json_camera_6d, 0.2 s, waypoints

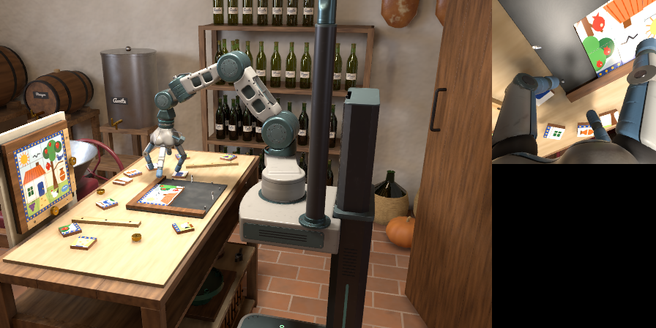R -311 11 1721, -10 94 34, -100 -9 -5, 78, tips 0 -49 158, 124 0 138, 0 48 158, -124 0 138. Base. Camera 1510, 0 -94 -35
{"arm": {"position": [-0.311, 0.011, 1.721], "rotation": [0.014, 0.343, -0.939, -0.995, -0.086, -0.046], "gripper": 0.078, "thumb": [0.000, -0.049, 0.158], "index": [0.124, 0.000, 0.138], "middle": [0.000, 0.048, 0.158], "ring": [-0.124, 0.000, 0.138]}, "base": [0.000, 0.000, 0.000]}

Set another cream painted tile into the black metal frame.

{"arm": {"position": [-0.338, -0.008, 1.772], "rotation": [0.153, 0.350, -0.924, -0.986, -0.005, -0.165], "gripper": 0.077, "thumb": [0.000, -0.049, 0.158], "index": [0.124, 0.000, 0.138], "middle": [0.000, 0.048, 0.158], "ring": [-0.124, 0.000, 0.138]}, "base": [0.000, 0.000, 0.000]}
